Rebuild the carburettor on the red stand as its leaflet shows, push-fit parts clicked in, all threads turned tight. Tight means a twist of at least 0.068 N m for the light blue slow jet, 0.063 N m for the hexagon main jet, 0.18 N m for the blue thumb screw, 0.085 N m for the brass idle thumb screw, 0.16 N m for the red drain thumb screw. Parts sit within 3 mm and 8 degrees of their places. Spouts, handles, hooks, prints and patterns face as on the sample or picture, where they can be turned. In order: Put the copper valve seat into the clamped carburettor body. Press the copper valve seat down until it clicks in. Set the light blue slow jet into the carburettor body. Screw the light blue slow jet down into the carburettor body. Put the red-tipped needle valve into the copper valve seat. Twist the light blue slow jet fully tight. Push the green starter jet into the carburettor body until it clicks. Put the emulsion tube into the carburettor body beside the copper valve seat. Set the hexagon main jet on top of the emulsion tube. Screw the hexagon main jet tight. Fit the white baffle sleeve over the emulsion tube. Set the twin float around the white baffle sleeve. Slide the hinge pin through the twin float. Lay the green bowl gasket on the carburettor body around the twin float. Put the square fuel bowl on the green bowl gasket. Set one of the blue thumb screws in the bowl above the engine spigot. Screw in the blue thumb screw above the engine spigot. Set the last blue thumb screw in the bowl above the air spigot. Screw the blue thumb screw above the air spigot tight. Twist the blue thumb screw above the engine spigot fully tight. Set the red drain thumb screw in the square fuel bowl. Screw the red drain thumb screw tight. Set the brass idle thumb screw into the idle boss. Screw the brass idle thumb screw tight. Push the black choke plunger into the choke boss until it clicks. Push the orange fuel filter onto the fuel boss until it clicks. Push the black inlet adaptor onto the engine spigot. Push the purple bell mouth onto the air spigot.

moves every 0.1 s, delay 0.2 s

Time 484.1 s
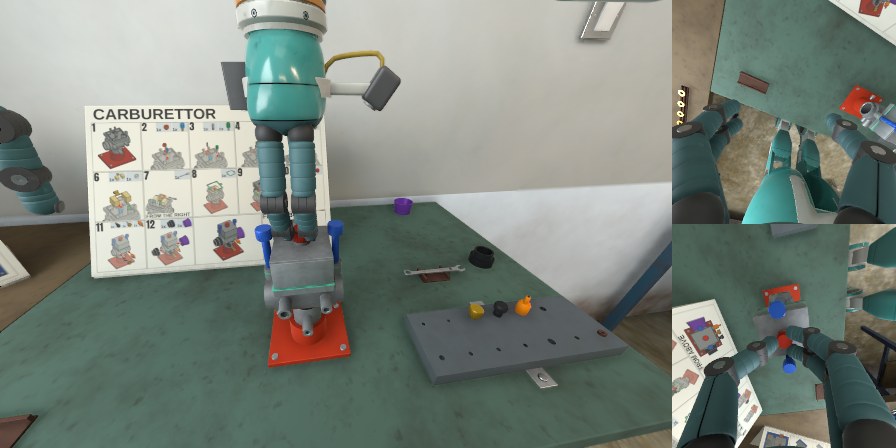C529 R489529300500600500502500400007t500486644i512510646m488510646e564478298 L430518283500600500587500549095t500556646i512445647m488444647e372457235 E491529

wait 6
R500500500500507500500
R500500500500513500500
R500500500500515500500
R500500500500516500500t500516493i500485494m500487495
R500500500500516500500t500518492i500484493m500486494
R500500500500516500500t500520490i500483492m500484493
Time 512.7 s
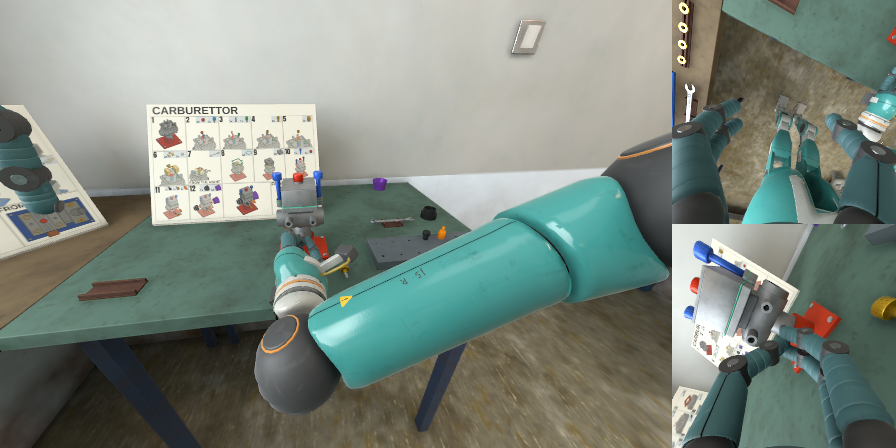C529 R479555333485516598544590492000t500498644i512504646m488504646e555512282 L426514281500600500587500549095t500556646i512445647m488444647e369453233 E491529

R501501500493508554500t500501500i500499500
R501500500493508553500i500499499
R501501499493508553500t500501499m500499500
R500501499493508553500e503519480
R500502499493508552500
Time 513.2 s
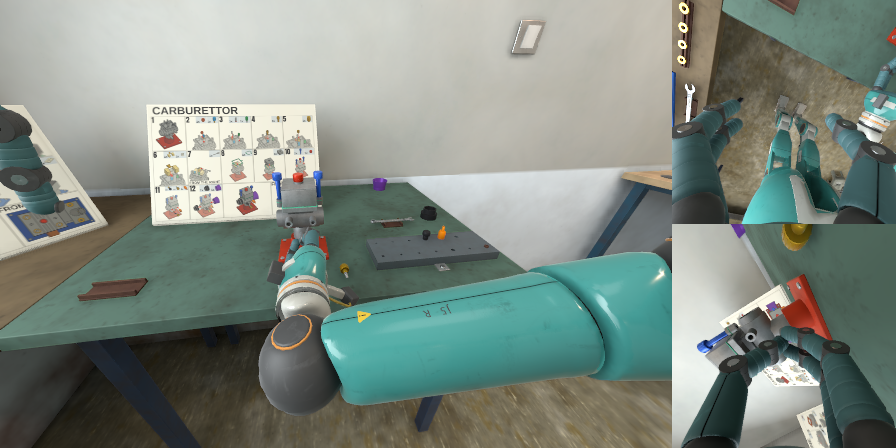C529 R480555333485516598448583479000t500496645i512505647m488506646e560524273 L426514281500600500587500549095t500556646i512445647m488444647e369453233 E491529

R500501500492508553500t500502499i500498499
R500502499492508554500
R500501499493509553500e498516479
R500501500493508552500
R500501500493508553500
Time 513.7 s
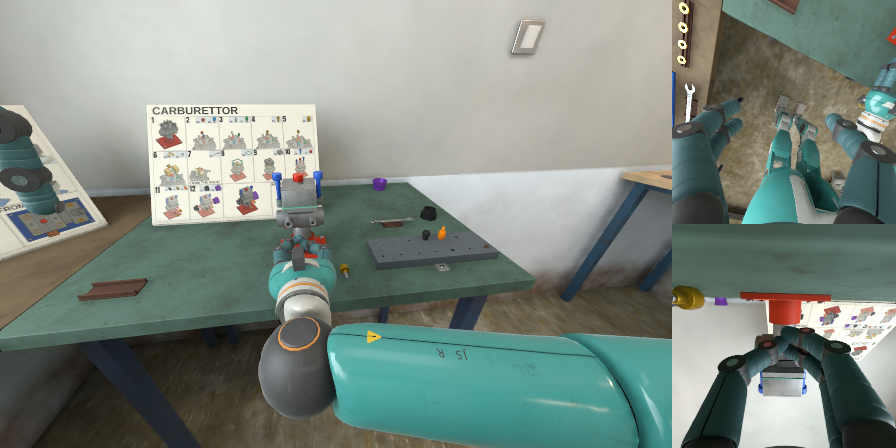C529 R480555333485516598401498485000t500496645i512505646m488506646e561535261 L426514281500600500587500549095t500556646i512445647m488444647e369453233 E491529

R499501499493508553500e494512478
R499501499493508553500
R499501500492508553500
R499501499492508552500e490509480
R498500499493508552500
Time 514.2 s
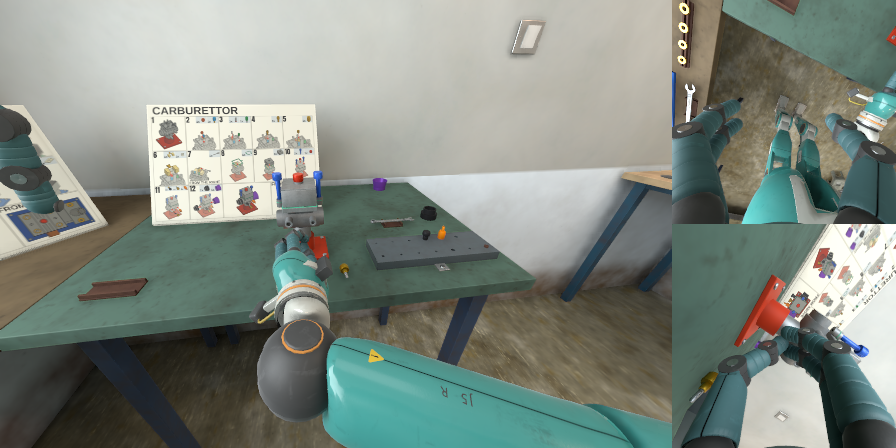C529 R479556333485516598448415506000t500497645i512505646m488506646e558542249 L426514281500600500587500549095t500556646i512445647m488444647e369453233 E491529

R498500500493509554500
R499500500492509553500e488506482
R499499500494507543500
R499500500497503522500
R500500500
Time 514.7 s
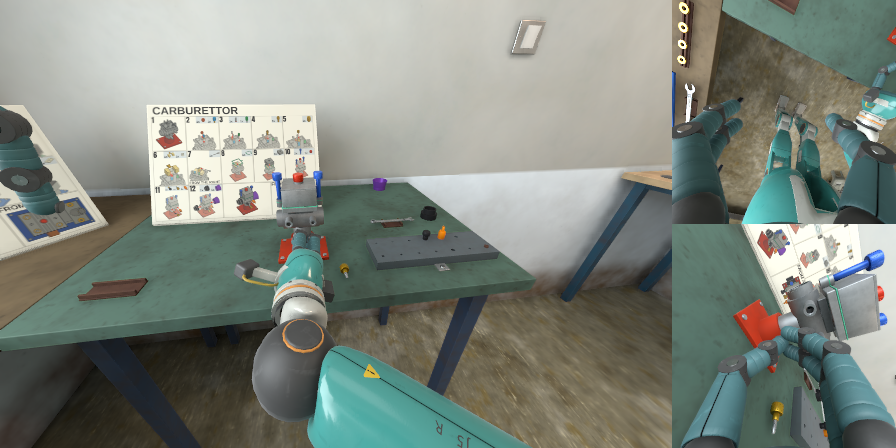C529 R479556333486516598542412521000t500497645i512505646m488506646e552546238 L426514281500600500587500549095t500556646i512445647m488444647e369453233 E491529

hold
hold
R500500497500500500500t500500499i500499500
R501499494t500493500i500506500m500506500
R501499493t500484501i500514501m500514501
R501499494t500481501i500517500m500517500
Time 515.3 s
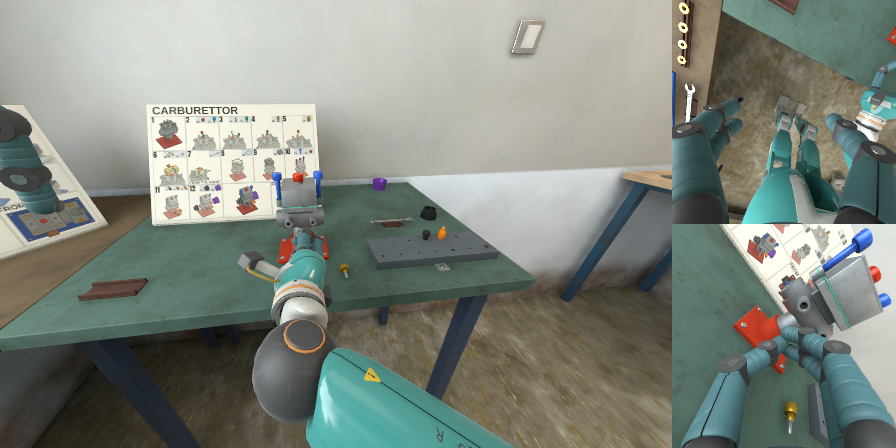C529 R479556332485516598552417521000t500496645i512505646m488506646e551546236 L426514281500600500587500549095t500556646i512445647m488444647e369453233 E491529

R500499496
Rm500507500
R500500500
hold
hold
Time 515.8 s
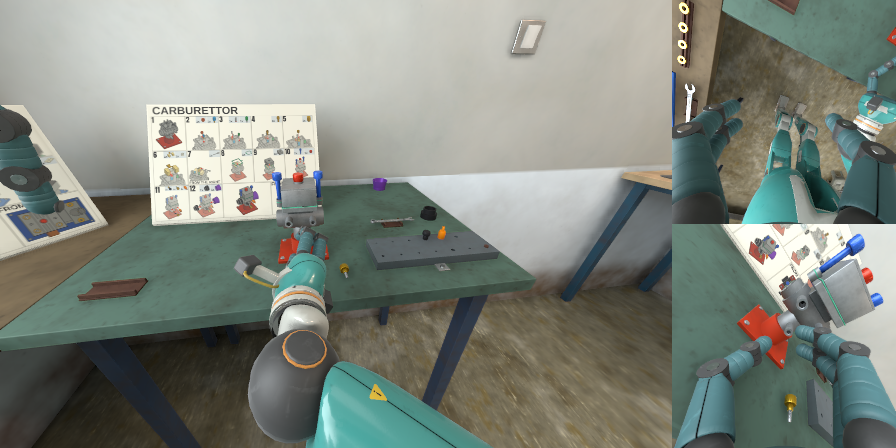C529 R479555330485516598552417521027t500477645i512521646m488522646e552547234 L426514281500600500587500549095t500556646i512445647m488444647e369453233 E491529

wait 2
R502490496501497484500
R503481492503494468500e512498510
R503483494504492458500e515495518
R503490497504491452500e514492524
R503494499504490450500e513490526
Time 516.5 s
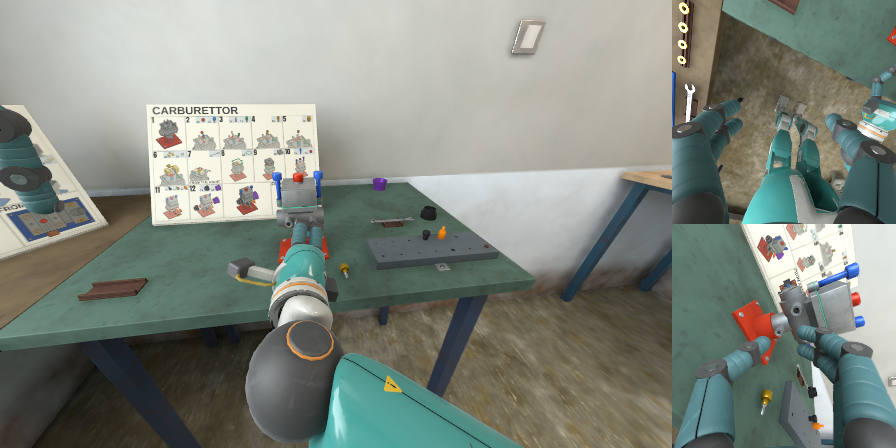C529 R480550327485518597523405521029t500476645i512522646m488522647e555547235 L427514281500600500587500549095t500556646i512445647m488444647e369453233 E491529

R503495500504490450500e512489528
R502495500504489450500e512487529
R502496500503488450500e511484530
R503495501503487451500e510481530
R503496501503487451500e509480530
